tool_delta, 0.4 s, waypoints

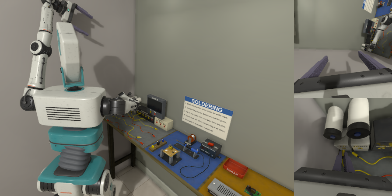R -180 668 1501, 14 75 64, 60 45 -66, 10. L -421 -101 1192, 67 45 60, -12 85 -51, 128. Base. Camera 1516, 1 34 94, 100 -4 0

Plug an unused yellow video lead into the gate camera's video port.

R526501515500501500490 L501500501500500500500 B500500500
